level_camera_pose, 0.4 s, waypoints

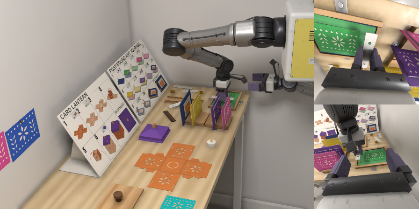R 404 986 2005, -93 6 36, 36 0 93, 94. L 260 1058 2001, 0 100 0, -35 0 -94, 21. Base. Camera 1937, -3 47 88, 100 6 0
R601747751407506536536500593094 L565764750500600500465500406021 B500500500

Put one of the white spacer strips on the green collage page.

L565766750500600500465500406000
